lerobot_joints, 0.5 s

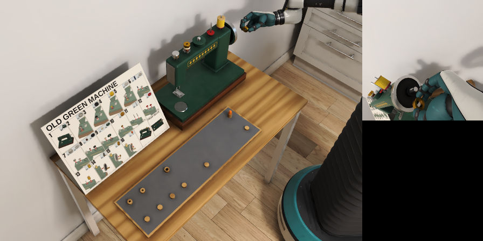R joints 8 50 55 148 -37 -15, 516 -505 204, 67 73 -11, 73 -68 -7, 19, tips 15 28 124, 24 62 126, 6 62 125, -10 43 56, -22 42 51. Torso joints 427. Base. Camera 817 764 1222, -1 -61 -80, -100 1 0
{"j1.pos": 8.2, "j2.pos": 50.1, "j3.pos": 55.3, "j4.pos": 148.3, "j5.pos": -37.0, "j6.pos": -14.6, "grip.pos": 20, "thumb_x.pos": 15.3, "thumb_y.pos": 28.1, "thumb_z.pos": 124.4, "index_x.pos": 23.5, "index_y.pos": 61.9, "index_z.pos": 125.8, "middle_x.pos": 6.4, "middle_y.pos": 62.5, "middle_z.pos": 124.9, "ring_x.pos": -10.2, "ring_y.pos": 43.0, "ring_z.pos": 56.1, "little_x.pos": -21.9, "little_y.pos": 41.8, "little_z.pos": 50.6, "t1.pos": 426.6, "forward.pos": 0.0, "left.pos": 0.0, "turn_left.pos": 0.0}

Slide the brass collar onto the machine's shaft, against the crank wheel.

{"j1.pos": 21.7, "j2.pos": 45.0, "j3.pos": 39.6, "j4.pos": 142.9, "j5.pos": -40.2, "j6.pos": -9.7, "grip.pos": 4, "thumb_x.pos": 17.2, "thumb_y.pos": 39.1, "thumb_z.pos": 121.6, "index_x.pos": 22.3, "index_y.pos": 54.7, "index_z.pos": 123.7, "middle_x.pos": 6.3, "middle_y.pos": 59.0, "middle_z.pos": 123.6, "ring_x.pos": -10.4, "ring_y.pos": 43.3, "ring_z.pos": 56.0, "little_x.pos": -21.3, "little_y.pos": 40.9, "little_z.pos": 51.0, "t1.pos": 426.6, "forward.pos": 0.0, "left.pos": 0.0, "turn_left.pos": 0.0}
